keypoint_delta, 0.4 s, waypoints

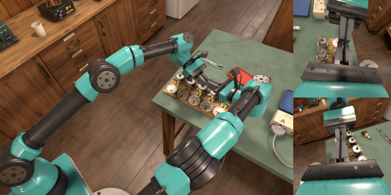R 226 659 544, -64 21 74, 76 -1 65, 3. L 206 675 567, 59 42 -69, -76 0 -66, 5. Camera 1692, -7 80 59, 100 9 0

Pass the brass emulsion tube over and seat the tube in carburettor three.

R501500500488500490511500510 L499500500504499504497499498
